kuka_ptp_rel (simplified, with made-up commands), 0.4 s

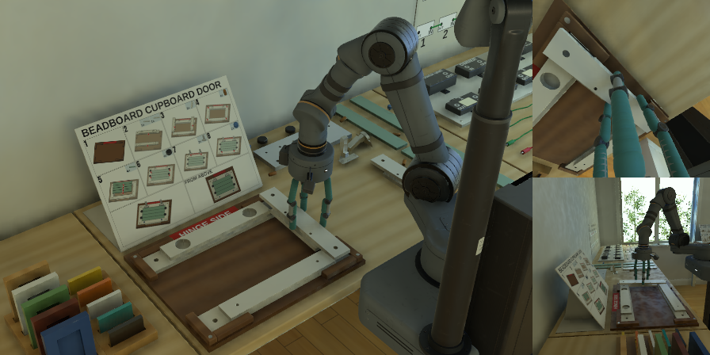R joints 28 -52 18 132 -11 33 18, 457 37 829, 4 0 -100, -1 -100 0, 66. Torso joints 666. Base. Camera -552 945 1906, 64 -50 -58, -62 -79 0

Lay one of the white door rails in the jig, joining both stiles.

PTP_REL {A1 0.02, A2 0.79, A3 1.77, A4 -1.47, A5 1.41, A6 1.54, A7 -2.79}
GRIP(53.7)
